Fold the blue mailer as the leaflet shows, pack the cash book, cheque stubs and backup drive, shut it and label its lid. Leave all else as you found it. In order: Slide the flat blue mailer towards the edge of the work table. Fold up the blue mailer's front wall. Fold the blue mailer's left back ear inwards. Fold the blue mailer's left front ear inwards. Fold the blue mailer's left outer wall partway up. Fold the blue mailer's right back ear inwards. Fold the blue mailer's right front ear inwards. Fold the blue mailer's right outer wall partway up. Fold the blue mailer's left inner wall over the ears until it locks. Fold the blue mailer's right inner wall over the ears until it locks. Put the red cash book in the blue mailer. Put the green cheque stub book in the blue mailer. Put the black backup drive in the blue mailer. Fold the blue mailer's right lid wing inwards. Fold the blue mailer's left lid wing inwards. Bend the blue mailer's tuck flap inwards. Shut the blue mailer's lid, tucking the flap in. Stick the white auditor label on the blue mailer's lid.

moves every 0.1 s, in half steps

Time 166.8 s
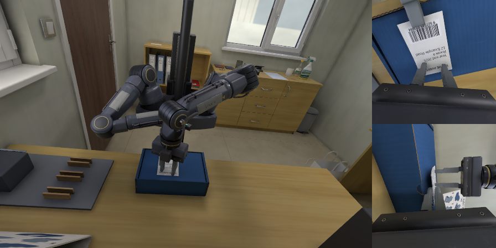C532 R498616382504517401501401483010e422617417 L499619361500600499595500469032e558542408

R500498502
hold
R500500504
R500496504
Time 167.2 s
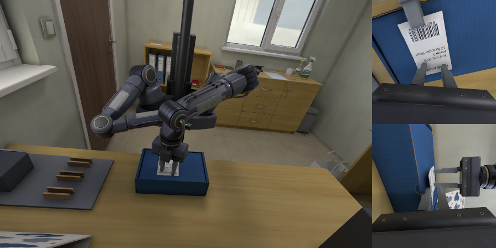C532 R498616382504517402501401483013e422617417 L499619361500600499595500470032e558542408

R500492504
R498490504500498500500
R494494505500486500500 L502498502
R491496507500474500500 L501486506
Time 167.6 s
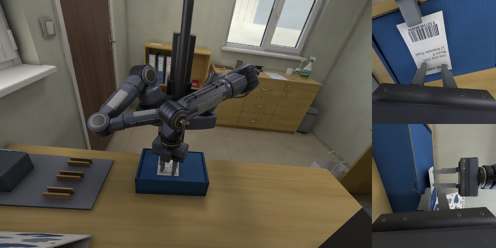C532 R497615383511517402503401483014e419615417 L499619361500600500595500469032e558542408

R483496512500462498500 L500480520
R478496516500454500500e365428560 L498482538500500500500
R470496517500458500500 L499488546
R465496516500466500500 L498496544
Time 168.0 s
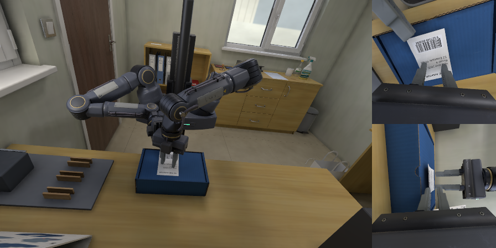C532 R491614386539517410507401485014e394602428 L499616368500600500595500470032e561538411

R461496514500474500500 L501510528
R455492513500480500526 L501520510
R438482500500488500500 L500522502
R418472486 L500518502e501516492
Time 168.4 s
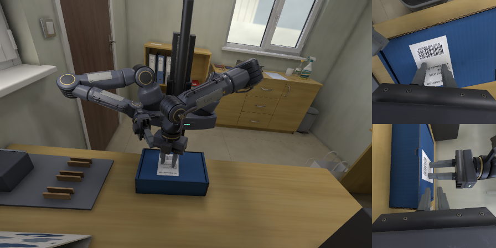C532 R479611386550517415509401485018e376585447 L498620370500600500595500470032e561537411

R411466477500504500500 L502510502
R409464471500510500500 L502510502
R408462465500516500500
R407460459500524500500
